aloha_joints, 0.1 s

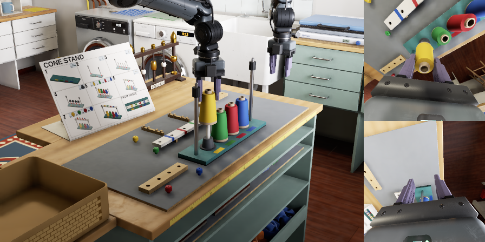R joints 62 76 -123 128 -39 -38 35, 182 -339 187, 0 0 -100, -100 0 0, 51. L joints 66 24 -115 121 -70 -37 -40, 224 101 205, 0 0 -100, -71 -71 0, 46. Torso joints 712. Base. Camera -615 1397 742, 55 -75 -37, -81 -59 -1
[1.152, 0.423, -2.013, 2.114, -1.223, -0.641, -0.691, 0.49, 1.086, 1.335, -2.143, 2.226, -0.678, -0.657, 0.603, 0.54, 0.712, 0.000, 0.000, 0.000]

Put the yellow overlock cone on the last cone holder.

[1.130, 0.429, -2.025, 2.085, -1.184, -0.662, -0.743, 0.44, 1.086, 1.336, -2.143, 2.226, -0.679, -0.656, 0.603, 0.54, 0.712, 0.000, 0.000, 0.000]
